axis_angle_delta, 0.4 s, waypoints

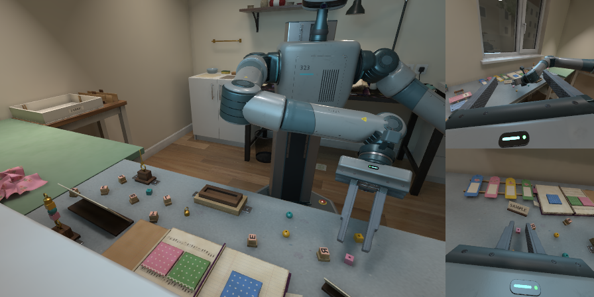R 746 -70 829, 69 -39 -61, -49 -87 0, 32. L 542 301 1091, 42 -91 -7, -88 -42 23, 128. Base. Camera 1091 -286 1192, -89 -9 -44, -9 100 -3

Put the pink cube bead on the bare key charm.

right position: 0.0 0.0 -0.4; rotation: 0.41 -0.56 0.72 0.2
left position: 0.0 0.0 0.0; rotation: 0.51 -0.86 -0.10 0.1
base: 0.0 0.0 0.0
